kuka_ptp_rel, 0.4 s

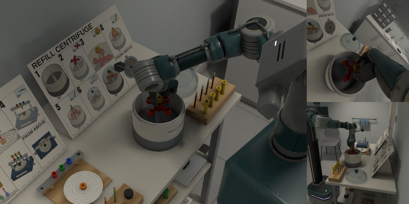R joints 83 32 -100 97 58 -105 136, 552 -150 166, -1 0 -100, 32 -95 0, 18, tips 14 24 124, 15 70 126, 6 44 70, -10 41 64, -22 39 58. Torso joints 752. Base. Camera -114 509 1169, 49 -47 -74, -68 -73 1

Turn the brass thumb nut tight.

PTP_REL {A1 4.12, A2 9.07, A3 -6.38, A4 12.01, A5 -10.65, A6 18.28, A7 -23.77}
SET_middle({middle_x 0.2, middle_y -0.2, middle_z 2.3})
SET_little({little_x 0.6, little_y -0.5, little_z 1.1})
